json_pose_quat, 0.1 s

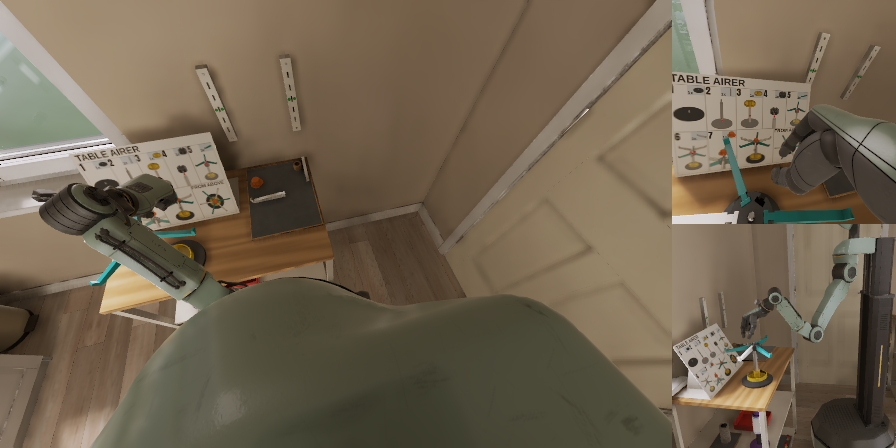R 663 223 239, 28 27 -92, 71 -71 0, 10, tips 19 36 149, 21 76 151, 8 53 89, -14 49 80. Base. Camera 89 -34 772, 45 -25 -86, -49 -87 0
{"arm": {"position": [0.663, 0.223, 0.239], "rotation": [0.076, -0.905, -0.375, -0.183], "gripper": 0.010, "thumb": [0.019, 0.036, 0.149], "index": [0.021, 0.076, 0.151], "middle": [0.008, 0.053, 0.089], "ring": [-0.014, 0.049, 0.080]}, "base": [0.000, 0.000, 0.000]}

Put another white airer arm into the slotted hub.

{"arm": {"position": [0.677, 0.162, 0.224], "rotation": [0.059, -0.931, -0.308, -0.185], "thumb": [0.019, 0.036, 0.148], "index": [0.021, 0.077, 0.151], "middle": [0.008, 0.053, 0.088], "ring": [-0.014, 0.048, 0.079]}}
